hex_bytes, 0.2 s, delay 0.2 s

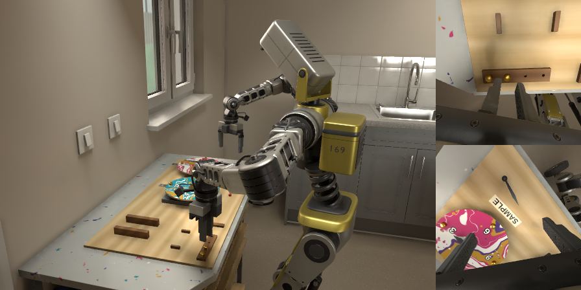R 63 511 1578, 0 100 0, 71 0 -70, 110. L -30 585 944, 0 100 0, 50 0 87, 24. Base. Camera 651, 0 30 95, 100 -1 0

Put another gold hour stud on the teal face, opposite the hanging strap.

8008008008008008000007FC7FC8BE800800800C77800800800
